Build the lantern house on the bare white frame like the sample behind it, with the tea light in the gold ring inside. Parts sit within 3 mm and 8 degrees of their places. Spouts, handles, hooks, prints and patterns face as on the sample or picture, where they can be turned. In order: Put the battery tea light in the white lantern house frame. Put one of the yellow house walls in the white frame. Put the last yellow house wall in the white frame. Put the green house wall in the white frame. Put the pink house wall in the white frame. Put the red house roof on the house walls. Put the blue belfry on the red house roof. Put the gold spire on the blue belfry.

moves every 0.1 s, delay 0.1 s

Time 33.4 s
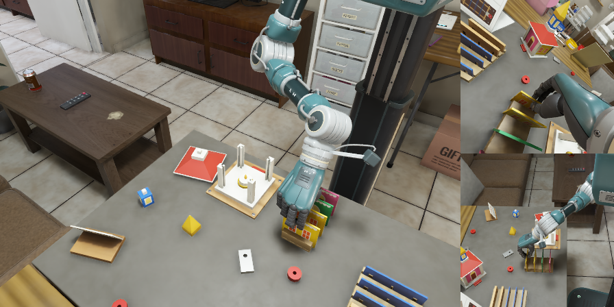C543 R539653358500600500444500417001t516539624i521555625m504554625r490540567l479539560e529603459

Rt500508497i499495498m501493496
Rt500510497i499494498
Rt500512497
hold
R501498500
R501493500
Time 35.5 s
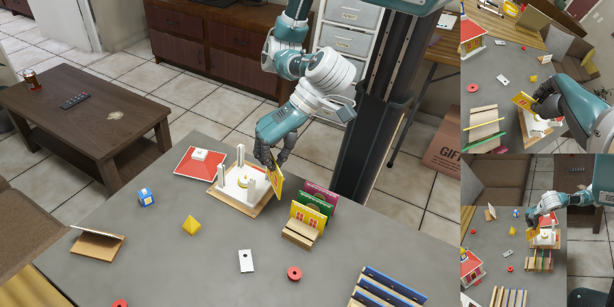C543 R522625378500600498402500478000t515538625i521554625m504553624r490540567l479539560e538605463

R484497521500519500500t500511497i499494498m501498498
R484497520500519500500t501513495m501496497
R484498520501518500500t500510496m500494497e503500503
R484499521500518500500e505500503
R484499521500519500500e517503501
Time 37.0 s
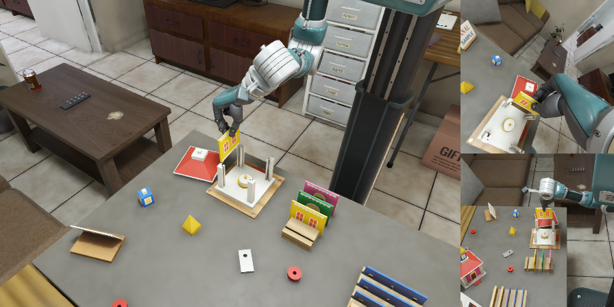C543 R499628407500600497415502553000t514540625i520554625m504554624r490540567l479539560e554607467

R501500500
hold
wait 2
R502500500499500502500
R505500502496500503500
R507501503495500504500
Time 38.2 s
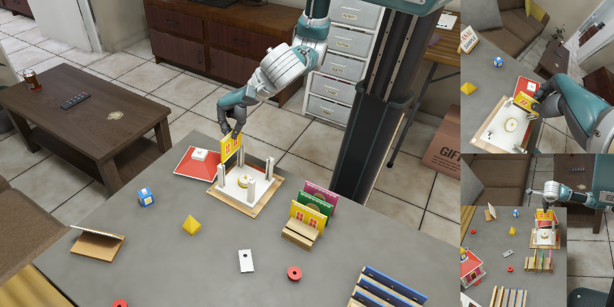C543 R501630407495599491415501553000t514540625i520554625m504554624r490540567l479539560e558606471

R501504500
hold
hold
R501500499
R501505499
R501511500
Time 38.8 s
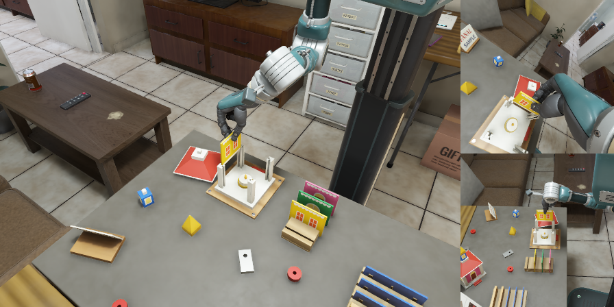C543 R501631407495599491415501553000t514540625i520554625m504554624r490540567l479539560e558606472

R501521500
R501529500e502499506
R502532500e501499506
R502528500
R501519500
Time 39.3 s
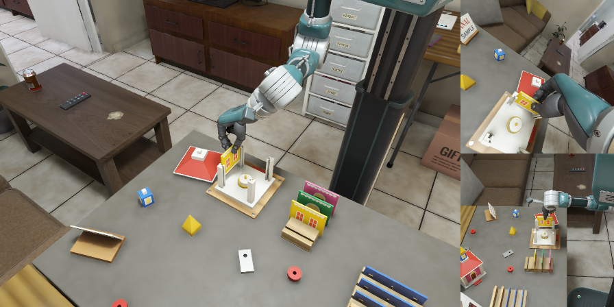C543 R501645407495599491415501553000t514540625i520554625m504554624r490540567l479539560e560606474

R501510499
R501504499
R501501500
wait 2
R501500500t499502499i501498499m500499500
R501499500t500501500i500499500
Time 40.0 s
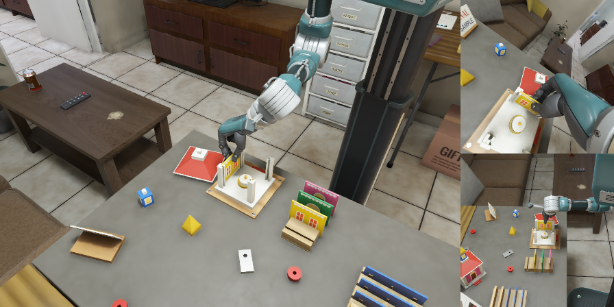C543 R501649407495599491415501553001t514538625i521554625m504554624r490540567l479539560e560606474

Rt500499500i500501500m500501500
R501499499i499501500m500501500
R501493499t500499500i499502500m500502500
R502486499500499500500t500498500i499503500m500503500
R507480495501495500500t500493500i500506500m500506500
R512477489501490501500i502505500m501506501
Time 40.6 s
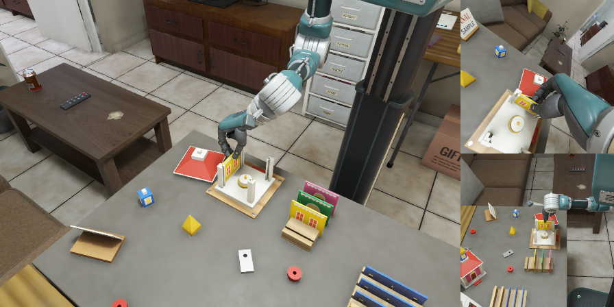C543 R502644407496600491413501550007t514536625i519558625m504558624r490540567l479539560e560606474

R516482485501486501500t501496500i503504500
R517491484501483500500m502502501e492499506
R518497484501481500500i502501500
R518499483501481500500
R519500483501481500500
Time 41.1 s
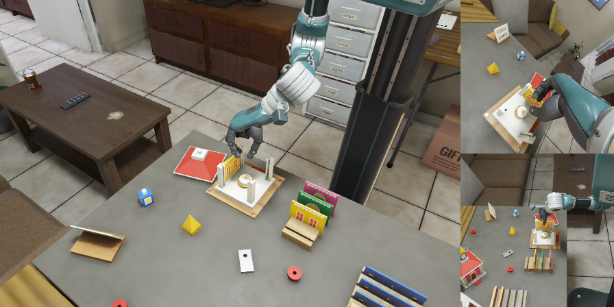C543 R510639398498600492402499520016t515531625i523562625m506562625r490540567l479539560e557605476

R518500483501481501500
R518500483501482501500
R518500483501482500500e489499502
R519500483501481500500
R518500483501481500500
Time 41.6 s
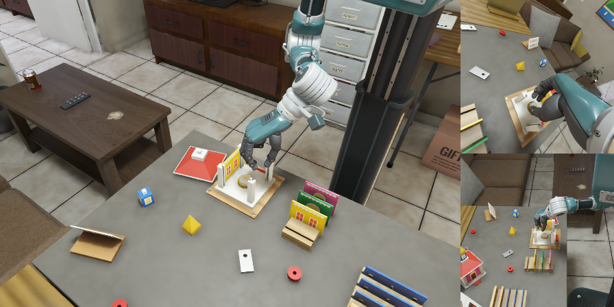C543 R520639389499600494401498485016t515531625i523562625m506562625r490540567l479539560e552605478

R519501483501481500500
R518502483501482501500
R518501483501482501500
R518501483501481500500
R519502483501481500500e486500495
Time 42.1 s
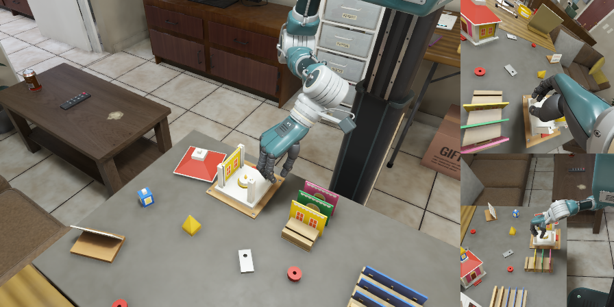C543 R530640380500600497413498451016t515531625i523562625m506562625r490540567l479539560e547605476

R518503483501482500500e485500494
R518503484501482500500
R519503484501481500500
R520505482501481501500
R520509482501483501500
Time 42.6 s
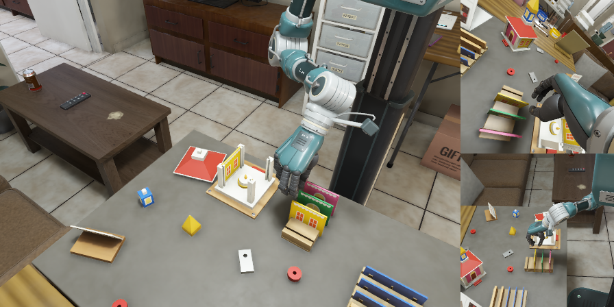C543 R539642370499600499435499424016t515531625i523562625m506562625r490540567l479539560e541605471

R516517485501489500500
R511524490500495499500
R507522495500498499500
R503516499
R501508500
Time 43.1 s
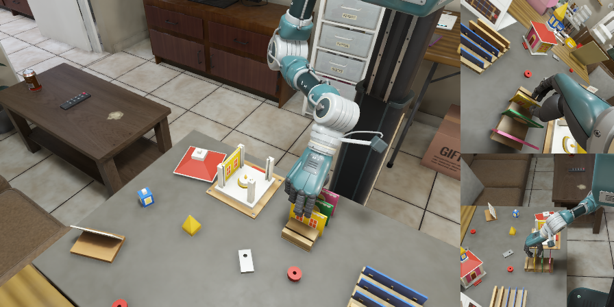C543 R544652366500600500444500417016t515531625i523562625m506562625r490540567l479539560e541605468

R501503500
hold
hold
Rt500508499i498497500m498496500
hold
Rt501509499i499497500m499496500
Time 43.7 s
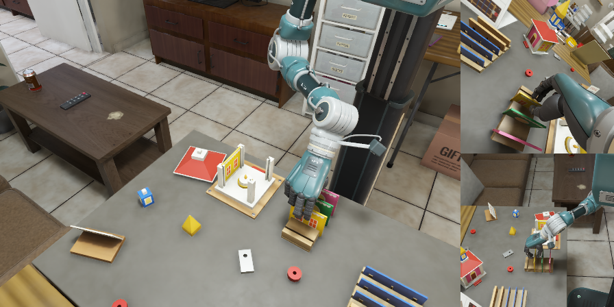C543 R544653366500600500444500417008t515537624i522560626m505559625r490540567l479539560e541605468

Ri500497500m499495499
Ri500497500m500495499
Rt500503500i499496500m500495499
Rt500504499i499495499m500494498
Rt500506498i499495498m500494497
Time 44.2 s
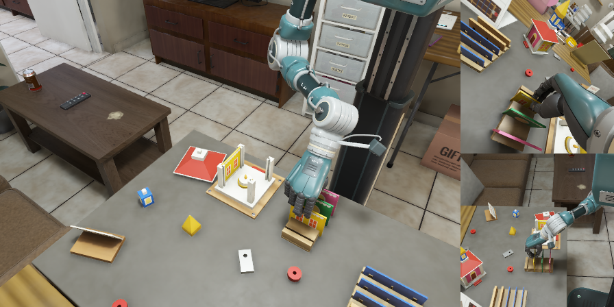C543 R544652366500600500444500417001t516540625i521556626m504555625r490540567l479539560e541605468

Ri500494498m500493497
Rt499507497i500493497m500493496
Rt499508497m501493496
Rt499510497i500493497
R501499500
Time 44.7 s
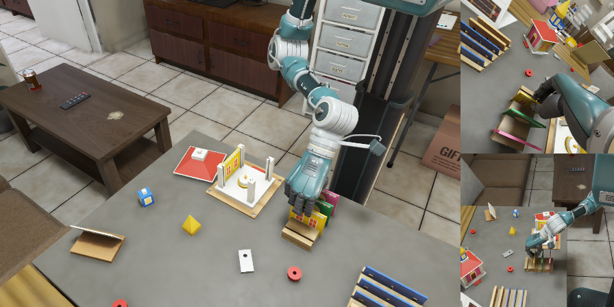C543 R544653366500600500444500417000t515539624i521553624m504553624r490540567l479539560e541605468

R501494500
R501486500
R501476500500502501500e498500497
R500469501500505501500e501500495
R499472502500511500500e509502494
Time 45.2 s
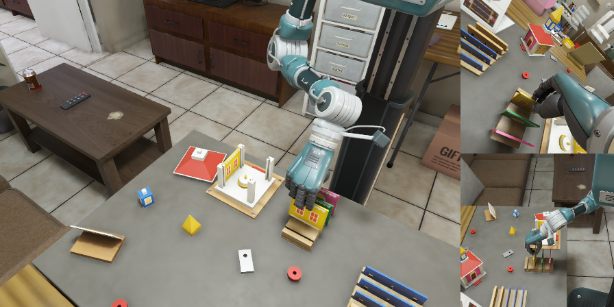C543 R544643366500600500441500419000t515539625i522553624m505553624r490540567l479539560e541605467

R498478504500516500500
R497482505500518500500
R495484506500518500500
R494486507500518500500
R493487509500519500500
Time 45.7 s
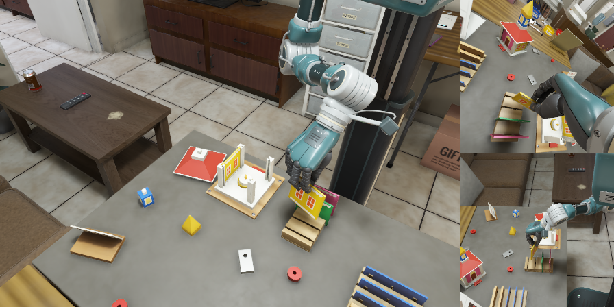C543 R541633369500600499418500442000t515539625i522553624m505553624r490540567l479539560e551607464

R492488510500519500500
R492490511500518500500
R491492511500518500500e509500496
R490493512500518500500e508500496
R489494512500518500500e510500495
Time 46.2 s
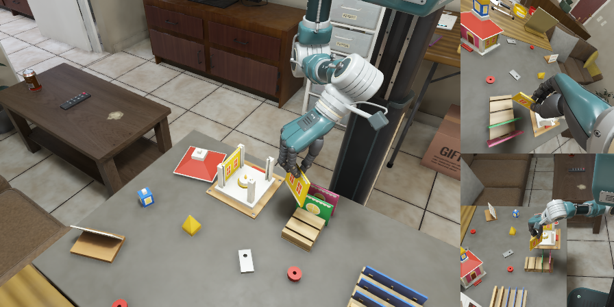C543 R536628375501600498403500474000t515539625i522553624m505553624r490540567l479539560e558607461

R490495512500518500500e510500495
R490496513500519500500e509500495
R490496513500519500500
R489497513500518500500
R489498513500518500500
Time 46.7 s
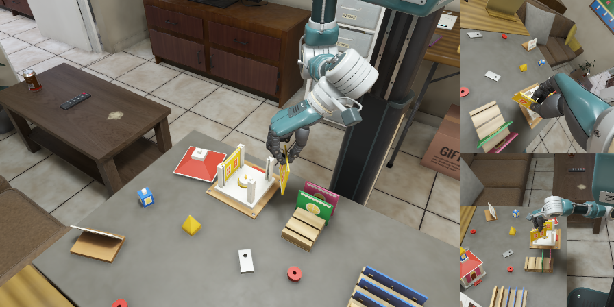C543 R530625382500600497400501509000t515539625i522553624m505553624r490540567l479539560e563607459

R490499513500518500500e499500495
R489499513500518500500e496500495
R488499512500518500500e507499493
R489500513500518500500e518498491
R489502515500516500500e517498494
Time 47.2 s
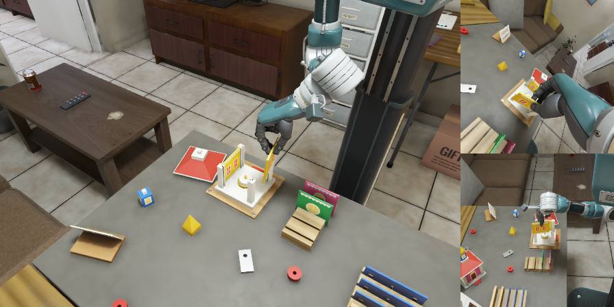C543 R523625390500600497409502542000t515539625i522553624m505553624r490540567l479539560e567606455

R488503515500513501500e510499498
R491504511500508501500e501500502
R496505506e496500504
R499504502e495500504
R501502500
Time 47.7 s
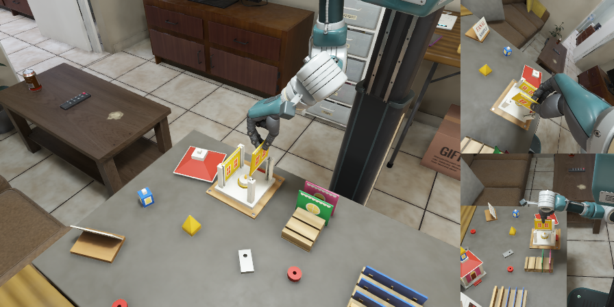C543 R519627395499600497415501553000t515539625i522553624m505553624r490540567l479539560e568606456

hold
hold
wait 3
R502501500499501498500
R502501500498502494500
R503502500497502494500
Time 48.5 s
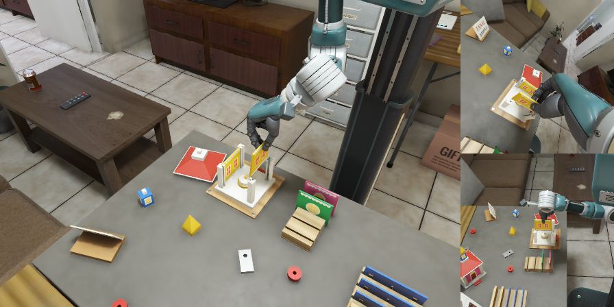C543 R519628394502600496416504554000t515539625i522553624m505553624r490540567l479539560e569606456

R502503500498501497500
R501503500e497501502
R501504500e494501503
R501504500e495501503
R501504500e495500503
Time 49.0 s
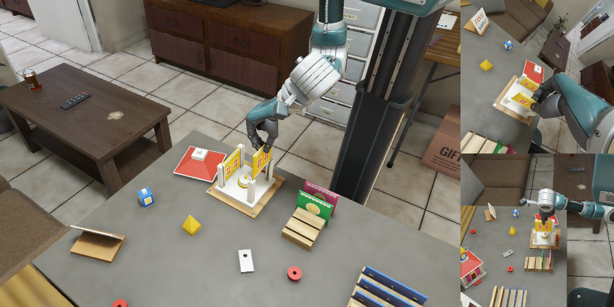C543 R520630395506600493417509555000t515539625i522553624m505553624r490540567l479539560e568606457

R501503500e496500503
hold
hold
hold
R501505500e498501502
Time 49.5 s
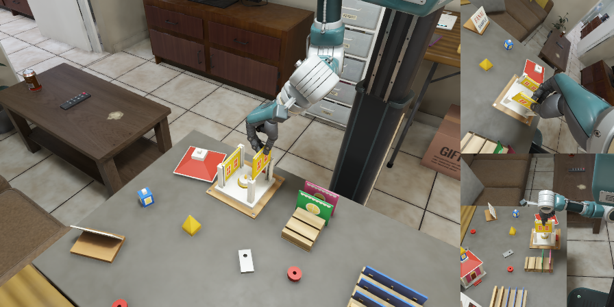C543 R519631395506600493417509555000t515539625i522553624m505553624r490540567l479539560e567606458

R502512500e494501506
R502522500e491501509
R501530500e495500509
R501531500
R501527500
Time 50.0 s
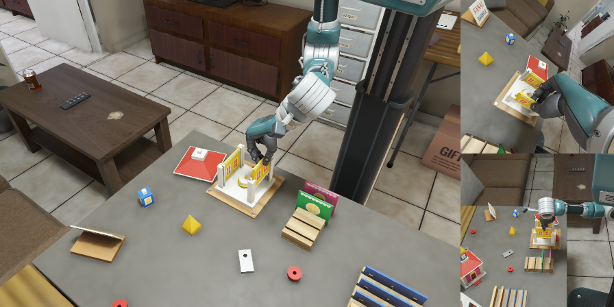C543 R520643395506600494417509555000t515539625i522553624m505553624r490540567l479539560e565607462

R501519500
R501511500
R501505499
hold
hold
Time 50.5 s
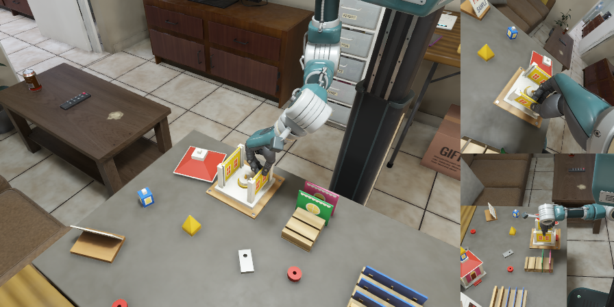C543 R519649395506600493417509555000t515538625i522553625m505553624r490540567l479539560e565607462

R501500500t499503499i499499500m500499500
R501499500t500501500i499500500m500499500
Rt500499500i500501500m500501500
R501499500t500499500
R501493500t500499500i501502500m500502500
R502487499500499500500t500498500i500502500m500502500
R506483496500494500500t500494499i500506500m500506500
R509482494500488501500i501505500m501506500
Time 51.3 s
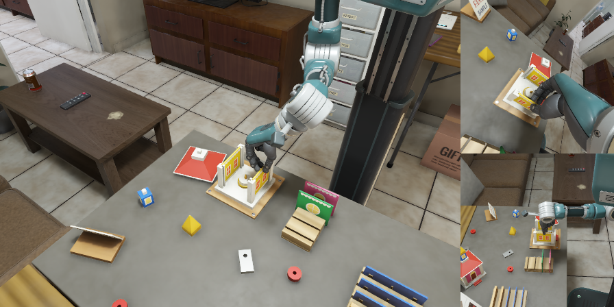C543 R520644394506600494415509552007t515535625i522556625m504556624r490540567l479539560e565607462

R511488493500484501500t500496500i501505501m501505501
R513496491500483501500t500499500i501503501m501503501e491500510
R514500491500482501500
R514500490500481502500i501501500
R514499491500481502500m501501500
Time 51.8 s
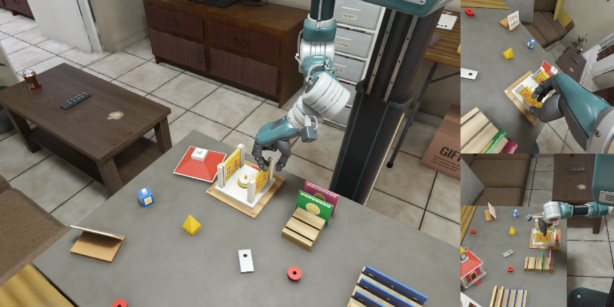C543 R527641390506600496403506522016t515531624i523562625m506562625r490540567l479539560e561607467

R514499491500481501500
R513500491500482501500
R513500491500482501500
R514500491500481501500e486499508
R514500490500481501500
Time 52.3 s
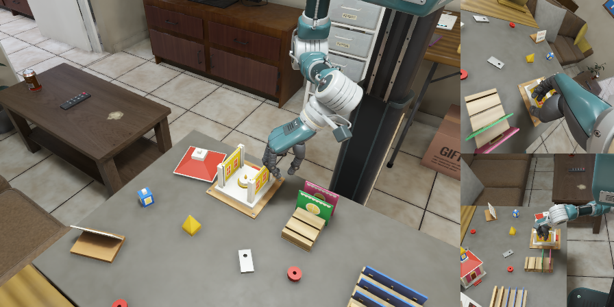C543 R534641385504600498401504486016t515531624i524562625m507563625r490540567l479539560e556606472

R513500490499481501500
R513500491499482501500
R514500491500482501500
R514500491500481501500
R514500491500481501500
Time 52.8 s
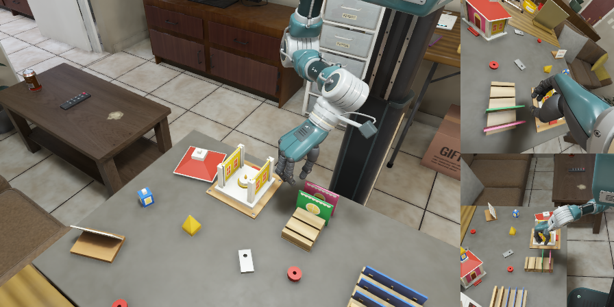C543 R540641380503600499412502453016t515531624i524562625m507563625r490540567l479539560e549606474

R514500491500482501500e484498501
R513499491500482501500
R513500491500481501500
R513503491500481501500
R513508492499482501500
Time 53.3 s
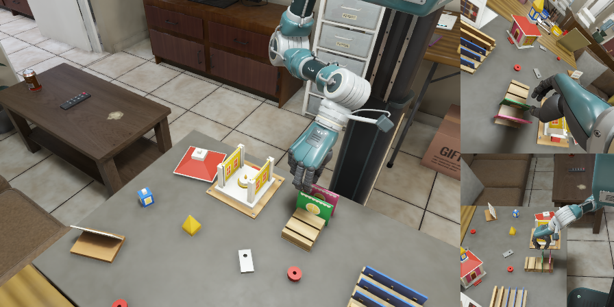C543 R547642375501600501434501425016t515531624i524562625m507563625r490540567l479539560e541605473

R509517494499488501500
R506524497500494501500
R503523499500497500500
R502517500e497500501
R501509500e497500500
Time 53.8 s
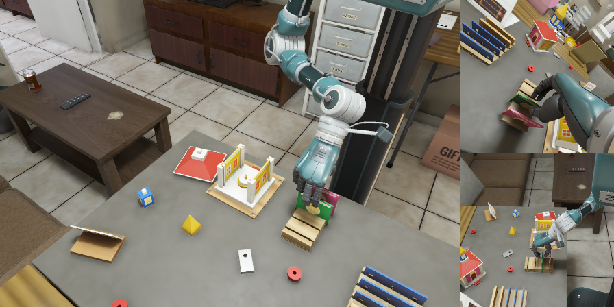C543 R550652373500600500444500417016t515531624i524562625m507563625r490540567l479539560e539604474

hold
hold
Rt500505500i498497500m498496500
Rt500506500
Rt500507500i498497500
Rt501507500i499497500m499496500
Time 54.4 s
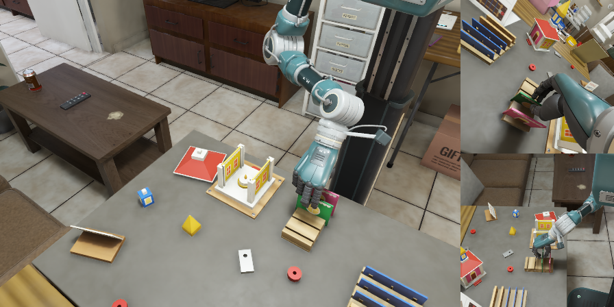C543 R550653373500600500444500417008t515537624i522559625m505559625r490540567l479539560e539604474

Ri499497500m499495500
Ri500497500m500495499
Rt500502499i500495499m500494498
Rt500501499i500495499m501493497
Rt499500499i499495498m500493496
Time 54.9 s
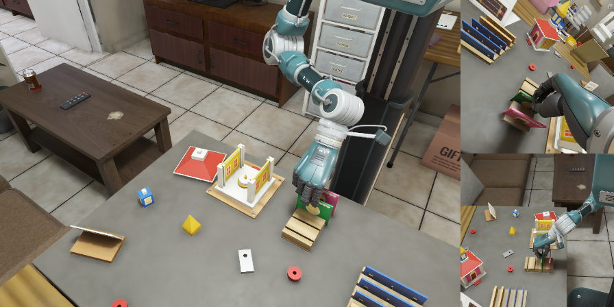C543 R550653373500600500444500417001t515539625i521555625m504554625r490540567l479539560e539604474

Rt499502498i499494498m500493496
Rt499506497i499493497
Rt500510497
R501499500
R501493500
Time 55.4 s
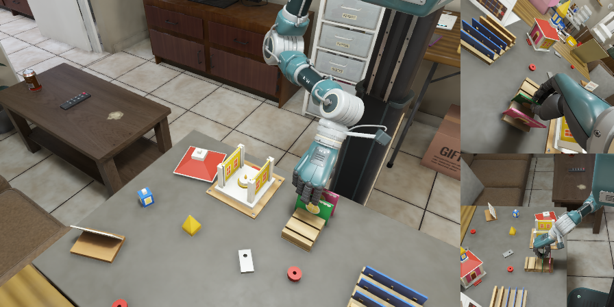C543 R550652373500600500444500417000t515537624i521551624m504551623r490540567l479539560e539604474

R501486500t500506499i500501500m501501501
R499473500t500508498m501502501
R496461501i501500500
R486456506t500509498i501497500e485496500
R474458510500499499500t500509498m500497499
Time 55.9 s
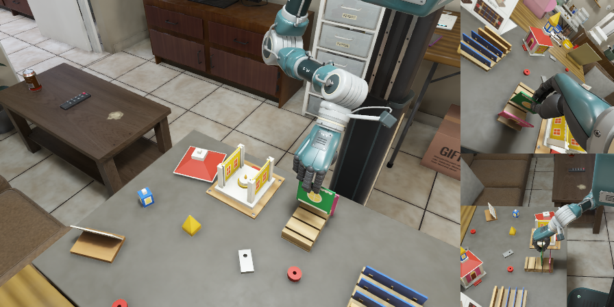C543 R547636374500600500444500417000t515540624i522555625m504555625r490540567l479539560e536603474

R464467514t500510498m500494498
R457477516500499499500
R453485517500499499500
R451490517500498499500
R451495518e466473528
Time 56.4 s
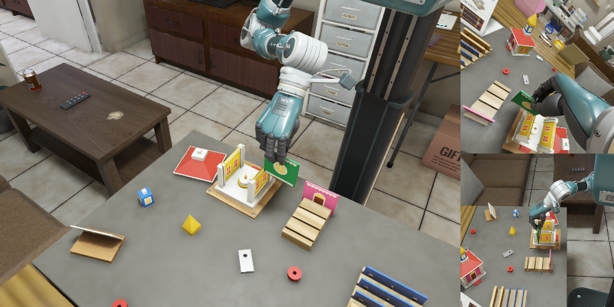C543 R523624383502600499446501416000t515540625i522555626m504554625r490540567l479539560e519594484

R453498518500499500500e470471527
R460503515
R470508511
R483509506500500500500
R494508503
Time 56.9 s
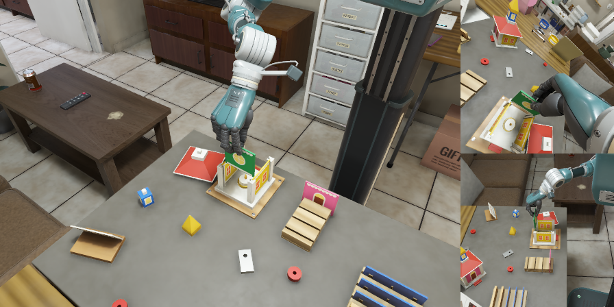C543 R503626390503600499447501415000t515540625i522555626m504554625r490540567l479539560e509584494

R500505501
R502502500
hold
hold
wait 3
R501500500498499500500
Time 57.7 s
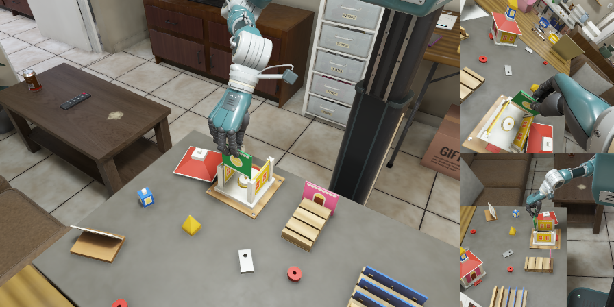C543 R503628391503600499447501415000t515540625i522555626m504554625r490540567l479539560e510584495

R501500502495497501500
R501500503495497502500
R501501502
R501502499
R501504499
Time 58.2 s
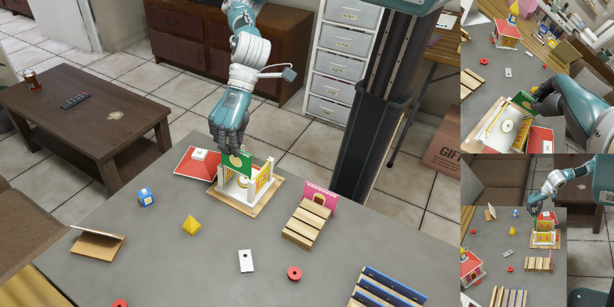C543 R502628391501600494450495414000t515540625i522555626m504554625r490540567l479539560e510582498

R502504500
R502504500
R502503500
R501502500
hold
